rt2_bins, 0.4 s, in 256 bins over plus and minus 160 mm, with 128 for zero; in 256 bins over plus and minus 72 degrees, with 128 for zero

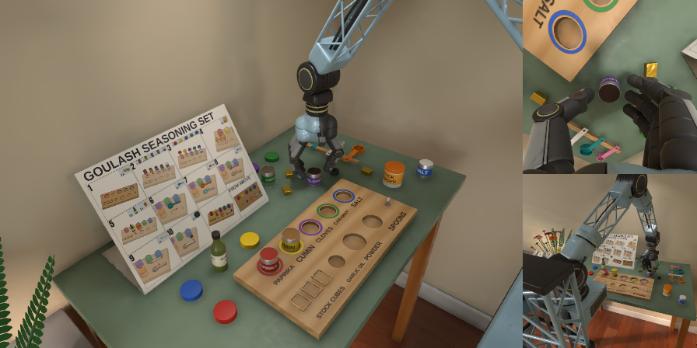R 729 -208 65, 0 0 -100, 70 71 0, 53, tips 0 -39 176, 30 37 178, 0 37 178, -30 37 178. Camera 166 518 686, 60 -55 -58, -70 -72 -5

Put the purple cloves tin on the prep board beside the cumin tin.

0 128 128 116 128 128 128 179 128 132 128 128 125 128 128 124 128 128 125 128
